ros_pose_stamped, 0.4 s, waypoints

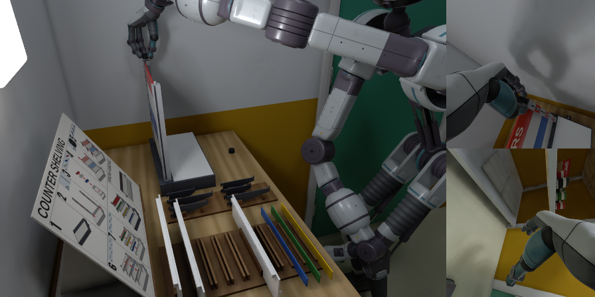R 233 -2 364, -10 -67 -73, 98 -18 3, 119, tips 21 -14 152, 30 130 154, 6 130 154. L 926 -250 1258, 6 3 -100, -80 60 -3, 15, tips 21 -36 153, 34 -71 155, 9 -72 154. Base. Camera 838 1021 1534, -13 -87 -48, -99 16 -3
right_pose: {position: {x: 0.2333, y: -0.0015, z: 0.3638}, orientation: {x: 0.717, y: 0.594, z: -0.271, w: 0.245}}
right_gripper: {position: 0.1190}
right_thumb: {thumb_x: 0.0213, thumb_y: -0.0136, thumb_z: 0.1519}
right_index: {index_x: 0.0299, index_y: 0.1297, index_z: 0.1536}
right_middle: {middle_x: 0.0058, middle_y: 0.1303, middle_z: 0.1545}
left_pose: {position: {x: 0.9257, y: -0.2496, z: 1.2583}, orientation: {x: -0.448, y: 0.893, z: -0.001, w: 0.033}}
left_gripper: {position: 0.0150}
left_thumb: {thumb_x: 0.0212, thumb_y: -0.0361, thumb_z: 0.1533}
left_index: {index_x: 0.0344, index_y: -0.0705, index_z: 0.1546}
left_middle: {middle_x: 0.0090, middle_y: -0.0724, middle_z: 0.1542}
base: {forward: 0.0000, left: 0.0000, turn_left: 0.000}

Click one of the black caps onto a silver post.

right_pose: {position: {x: 0.2348, y: -0.0024, z: 0.3642}, orientation: {x: 0.717, y: 0.594, z: -0.271, w: 0.244}}
right_thumb: {thumb_x: 0.0212, thumb_y: -0.0135, thumb_z: 0.1519}
right_index: {index_x: 0.0300, index_y: 0.1295, index_z: 0.1536}
right_middle: {middle_x: 0.0057, middle_y: 0.1302, middle_z: 0.1545}
left_pose: {position: {x: 0.9277, y: -0.2499, z: 1.2543}, orientation: {x: -0.448, y: 0.893, z: -0.003, w: 0.030}}
left_gripper: {position: 0.0010}
left_thumb: {thumb_x: 0.0221, thumb_y: -0.0483, thumb_z: 0.1496}
left_index: {index_x: 0.0329, index_y: -0.0646, index_z: 0.1528}
left_middle: {middle_x: 0.0090, middle_y: -0.0673, middle_z: 0.1520}
base: {forward: 0.0004, left: 0.0000, turn_left: 0.000}
